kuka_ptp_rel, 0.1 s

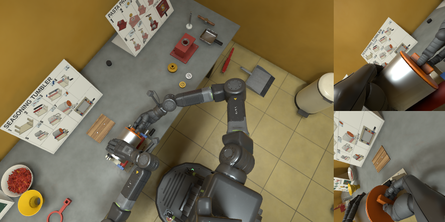R joints 40 67 -59 105 116 -27 81, 463 -180 135, 13 99 0, 56 -7 -82, 9, tips 14 33 124, 24 57 126, 6 58 125, -10 42 56, -22 41 51. L joints 65 5 -83 102 6 -101 73, 476 -69 137, 33 16 -93, -94 13 -31, 96, tips 14 11 123, 21 -105 123, 3 -103 126, -13 -104 122, -28 -105 101. Torso joints 281. Base. Camera 214 -53 1225, 14 -25 -96, -89 -46 -1

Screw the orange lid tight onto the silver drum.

R: PTP_REL {A1 2.57, A2 -1.18, A3 -0.86, A4 -2.30, A5 1.44, A6 -6.38, A7 6.07}
R: GRIP(0.0)
L: GRIP(86.0)
